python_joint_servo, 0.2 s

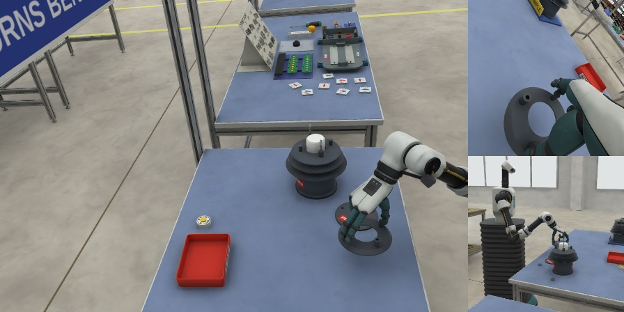R joints 17 21 117 30 -92 -5, 487 -275 114, 0 0 -100, 95 30 0, 96, tips 17 -4 124, 23 125 114, 3 118 125, -10 40 67, -21 39 60. Torso joints 345. Base. Camera 881 477 923, -8 -83 -56, -98 17 -12
arm.servo_j([0.294, 0.358, 2.035, 0.518, -1.614, -0.079])
arm.gripper.move(0.096)
arm.move_thumb(0.017, -0.004, 0.124)
arm.move_index(0.023, 0.125, 0.114)
arm.move_middle(0.003, 0.118, 0.125)
arm.move_ring(-0.010, 0.040, 0.067)
arm.move_little(-0.021, 0.039, 0.060)
torso.move(0.345)
base.move(0.000, 0.000, 0.000)

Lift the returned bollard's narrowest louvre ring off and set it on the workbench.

arm.servo_j([0.233, 0.287, 1.964, 0.455, -1.510, -0.175])
arm.gripper.move(0.095)
arm.move_thumb(0.015, 0.000, 0.125)
arm.move_middle(0.004, 0.104, 0.129)
arm.move_ring(-0.010, 0.040, 0.066)
arm.move_little(-0.022, 0.039, 0.059)
